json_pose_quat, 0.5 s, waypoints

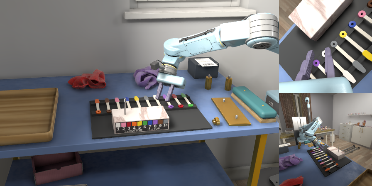R 708 36 65, 41 52 -75, 80 -60 2, 28. Camera 960 1059 547, -16 -90 -41, -99 17 1
{"arm": {"position": [0.708, 0.036, 0.065], "rotation": [0.151, -0.835, -0.420, -0.320], "gripper": 0.028}}

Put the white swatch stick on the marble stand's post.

{"arm": {"position": [0.703, 0.021, 0.055], "rotation": [0.165, -0.826, -0.440, -0.312]}}
